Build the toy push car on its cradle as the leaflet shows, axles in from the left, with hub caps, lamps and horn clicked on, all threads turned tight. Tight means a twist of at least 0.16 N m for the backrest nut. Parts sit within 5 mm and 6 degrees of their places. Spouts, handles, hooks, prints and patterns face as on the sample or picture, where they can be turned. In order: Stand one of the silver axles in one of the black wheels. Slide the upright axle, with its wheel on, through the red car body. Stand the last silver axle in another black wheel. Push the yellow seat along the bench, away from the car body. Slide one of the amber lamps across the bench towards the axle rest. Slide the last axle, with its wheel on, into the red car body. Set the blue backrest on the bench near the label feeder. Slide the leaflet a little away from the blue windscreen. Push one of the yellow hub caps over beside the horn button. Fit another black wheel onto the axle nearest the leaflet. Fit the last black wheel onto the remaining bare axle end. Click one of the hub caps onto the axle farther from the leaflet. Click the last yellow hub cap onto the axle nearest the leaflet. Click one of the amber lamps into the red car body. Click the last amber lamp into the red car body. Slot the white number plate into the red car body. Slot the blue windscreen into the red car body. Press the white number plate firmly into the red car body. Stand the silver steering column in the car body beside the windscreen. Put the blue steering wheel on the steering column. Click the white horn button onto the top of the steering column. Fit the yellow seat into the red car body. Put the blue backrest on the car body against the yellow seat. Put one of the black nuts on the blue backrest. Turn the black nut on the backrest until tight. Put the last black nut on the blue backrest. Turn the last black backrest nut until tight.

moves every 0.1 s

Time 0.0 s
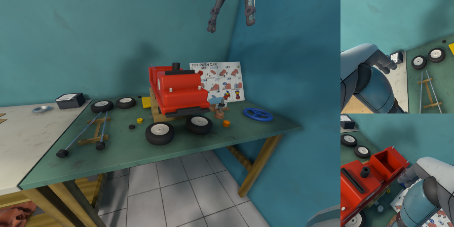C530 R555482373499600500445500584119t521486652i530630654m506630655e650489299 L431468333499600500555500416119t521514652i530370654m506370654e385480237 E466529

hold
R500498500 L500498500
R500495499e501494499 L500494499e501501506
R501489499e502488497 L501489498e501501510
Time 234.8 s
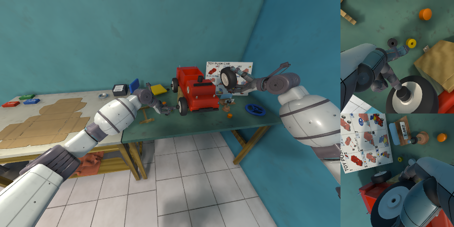C542 R598577416435490575525590535119t522485651i530634651m506632654e651607266 L513626407596521519525406478000t581393604i524429657m508446593e401605298 E491541

R528546515496503515500 Lt456554493
R521551511496502513500 Lt454556492
R515552507497502511500 Lt453556492
R511551505498501509500 Lt455555492
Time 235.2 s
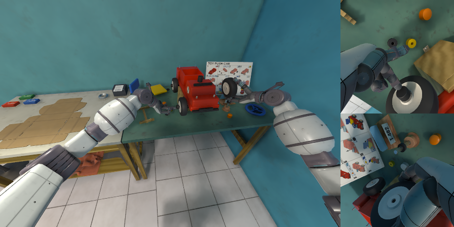C542 R606597421439481577508595530119t522485651i530633652m506632654e645617262 L513626407596521519525406478000t581393604i524429657m508446593e401605297 E491541

R508549503498501508500 Lt454555493
R506544502498501507500 Lt454555493
R504545501498501506500e488516493 Lt454555493
R502545501499500506500e487515494 Lt452557492
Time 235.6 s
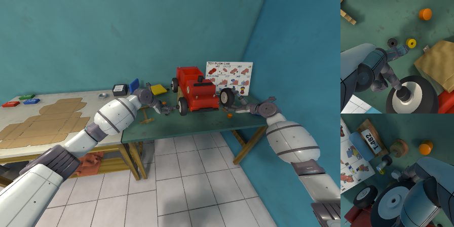C542 R609616422441477577498596528119t522485651i530633652m506632654e639625259 L513626407596521519525406478000t581393604i524429657m508446593e401605297 E491541

R497535500499500505500e488514496 Lt452557491i499499499
R494521499 Lt454555493i500499499
R494508499 Lt454555493
R497501499 Lt454556492
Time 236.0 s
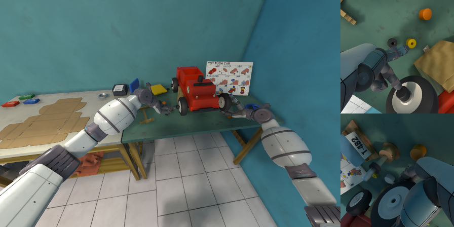C542 R607624422442475578495596527119t522485651i530633652m506632654e635629258 L513626407596521519525406478000t581393604i524429657m508446593e401605297 E491541

Lt452557492
Lt452557492
Lt453555493
Lt453555493
Lt453556492
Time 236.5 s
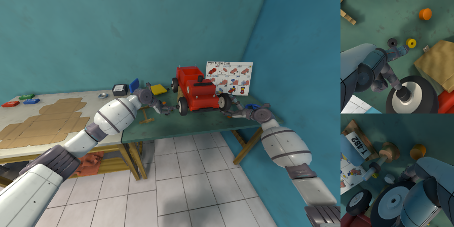C542 R607624421442475578495596527119t522485651i530633652m506632654e635629258 L513626407596521519525406478000t581393604i524429657m508446593e401605297 E491541

R499499498499500500500 L502500500501501500500t451557492
R498499497499499500500 L504500500t451557491
R497500496 L504500500t455555491
R496500497 L504500500t459553486i499501499
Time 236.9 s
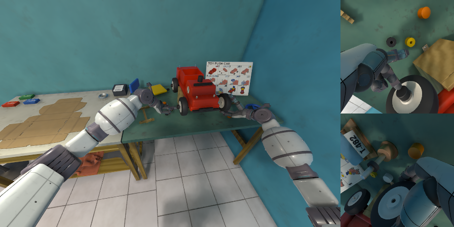C542 R606624420441476577495596526119t522485651i530633652m506632654e636629257 L514626407596521518525406477000t578394608i524429657m508446593e402605298 E491541

R495500498 L504500500500500499500t460552487i500503499
R495500499 L504500500t457554491i499505499
R494500499 Lt456554493i499506498
R494499499t498516503i499479505 Lt454556492i500507498
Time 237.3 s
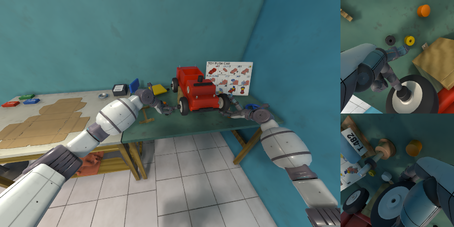C542 R604624420441476577495596526119t522485651i530633652m506632654e636629257 L516626407596520518524406478000t581392604i524432656m508446593e403605298 E491541

R494499499 Lt453556492i500508498
R495500499 Lt455555492i500509497
R495500499 Lt454555493
R494500499 Lt454555493i500507498
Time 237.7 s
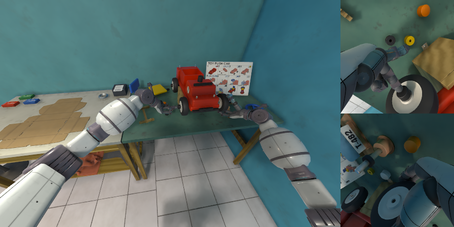C542 R601624419441476577495596526119t522484651i530633652m506632654e635630256 L516626407596520518524406477000t582393603i525437655m508446593e403605298 E491541

R494500499 Lt454555493i499501499
R494500499 Lt452557492i499499500
R494500499 Lt452557492i500501500
R494500499 Lt454555493i499499499
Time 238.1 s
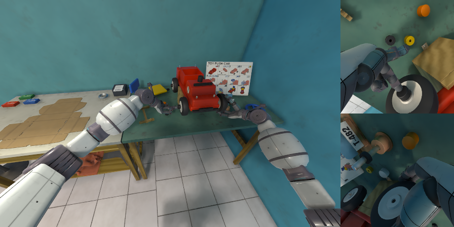C542 R599624419441476577495596526119t521484651i530633652m506632654e635631256 L516626407596520518524406477000t581393603i525433656m508446593e403605298 E491541

R494500499 Lt453555493i500499500
R494500499 Lt454555493i500499500
R495500499 Lt452557492i500501500
R495500499 Lt452557492i500501500
